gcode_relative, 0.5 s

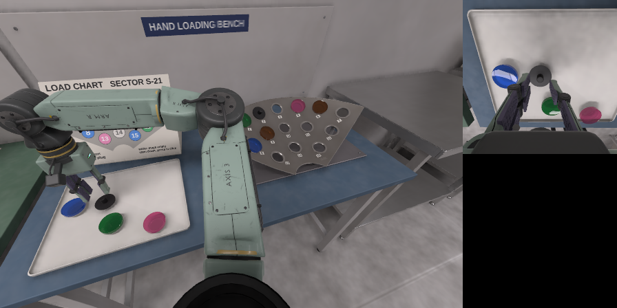R 541 385 923, 0 0 -100, 31 -95 0, 36. Base. Head 0 42. Camera 239 0 1336, 74 0 -67, 0 -100 0

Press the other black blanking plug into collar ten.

G91 G1 X-0.5 Y-0.1 Z-32.5
